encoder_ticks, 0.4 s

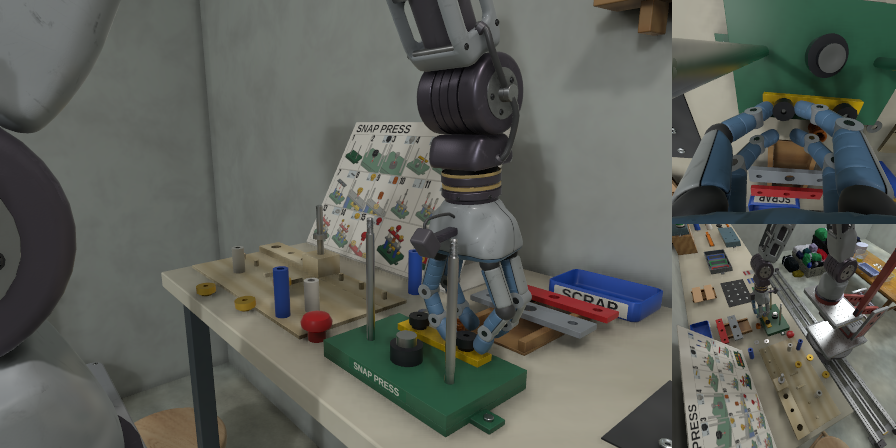R joints 1 23 128 -1 24 -96, 737 -7 869, 9 -1 -100, -11 99 -2, 22, tips 18 -18 147, 18 19 147, -18 14 147, -18 -14 146. Torso joints 374. Camera 325 -316 1104, 57 79 -22, 81 -59 -2
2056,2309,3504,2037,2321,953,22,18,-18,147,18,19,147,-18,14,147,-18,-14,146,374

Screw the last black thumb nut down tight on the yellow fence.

2049,2311,3504,1987,2322,1117,2,18,12,131,18,-23,122,-18,-22,124,-18,22,124,374
